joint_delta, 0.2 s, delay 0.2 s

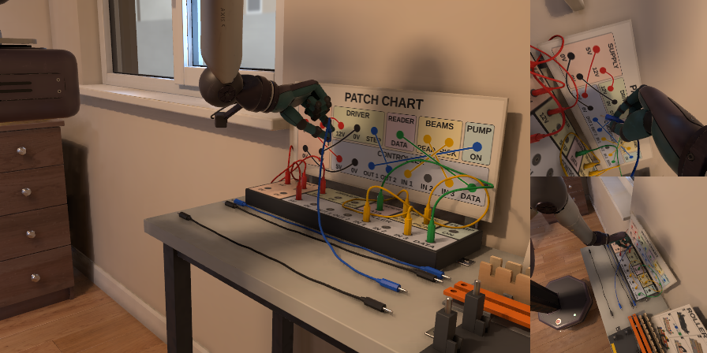R joints 18 62 22 110 11 -70 -60, 636 -50 178, 55 -52 -65, 83 30 46, 1, tips 17 35 124, 16 59 125, 7 44 66, -10 42 59, -21 41 53. Torso joints 778. Base. Camera -98 -701 332, 64 73 -25, 75 -66 1

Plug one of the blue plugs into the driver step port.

R456500440406605670331499t500509497i501491497m500501498r500501498l500500499
